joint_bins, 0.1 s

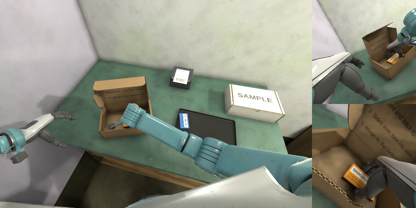R joints 30 -1 -48 79 -12 -76 56, 493 -10 18, 1 0 -100, 99 -11 1, 51, tips 14 13 124, 21 78 125, 4 79 125. L joints 2 35 0 115 61 -60 -2, 435 236 135, 8 -42 -91, -92 31 -22, 90, tips 15 6 124, 21 -100 126, 4 -99 126. Torso joints 405. Base. Head -15 52. Camera 111 -19 615, 60 -16 -79, -26 -97 0

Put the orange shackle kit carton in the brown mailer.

128 128 128 128 128 128 128 114 128 122 129 128 132 129 128 130 129 128 128 128 128 128 128 128 240 128 128 128 128 128 128 128 128 128 128 128 128 128 128 128
